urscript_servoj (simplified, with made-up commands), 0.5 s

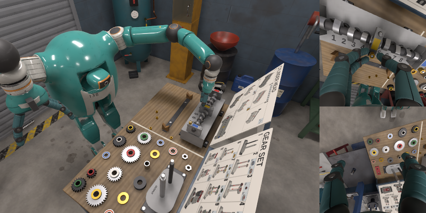R joints 125 85 -84 96 -62 107 131, 418 -319 1205, 0 0 -100, 0 100 0, 126, tips 0 -75 146, 12 74 147, -12 74 147. L joints 101 60 -92 61 -73 83 -41, 591 336 979, -1 -1 -100, 48 -88 0, 16, tips 0 17 145, 12 -16 147, -12 -16 147. Torso joints 472. Base. Camera 901 -341 1629, -49 53 -70, 73 69 1
right: servoj([2.1829, 1.4836, -1.4634, 1.6702, -1.0836, 1.8665, 2.2777])
right: rq_move(0)
right: set_thumb([0.000, -0.075, 0.146])
right: set_index([0.012, 0.074, 0.147])
right: set_middle([-0.012, 0.074, 0.147])
left: servoj([1.7603, 1.0550, -1.5972, 1.0661, -1.2671, 1.4548, -0.7231])
left: rq_move(222)
left: set_thumb([0.000, 0.017, 0.145])
left: set_index([0.012, -0.016, 0.147])
left: set_middle([-0.012, -0.016, 0.147])
set_torso([0.472])
set_base([0.000, 0.000, 0.0000])

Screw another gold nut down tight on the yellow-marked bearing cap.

right: servoj([2.1873, 1.4858, -1.4610, 1.6717, -1.0828, 1.8692, 2.2794])
left: servoj([1.8155, 1.0602, -1.7043, 1.0723, -1.2019, 1.4093, 0.4051])
left: rq_move(223)
left: set_index([0.012, -0.016, 0.146])
